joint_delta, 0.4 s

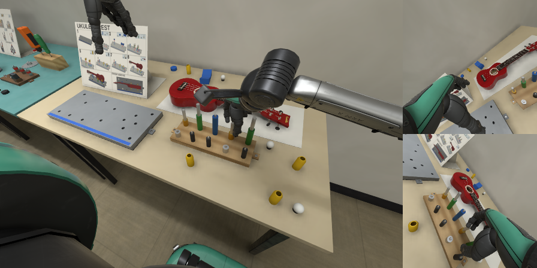R joints 87 19 -80 109 -128 79 -123, 447 102 138, -1 -1 -100, 85 53 -1, 40, tips 15 19 124, 23 74 125, 6 75 125, -10 40 66, -21 39 60. L joints 4 91 36 109 89 -85 19, 448 419 325, 0 0 -100, -100 0 0, 96, tips 15 12 123, 21 -106 124, 4 -106 125, -13 -107 122, -28 -104 102. Torso joints 237. Base. Head 25 42. Camera 132 35 464, 58 31 -75, 41 -91 -6

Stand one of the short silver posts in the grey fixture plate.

R451507448504459412455491t500504499i500498500m500497499r500501499l500500500 L502494502500499498499500 B500500500
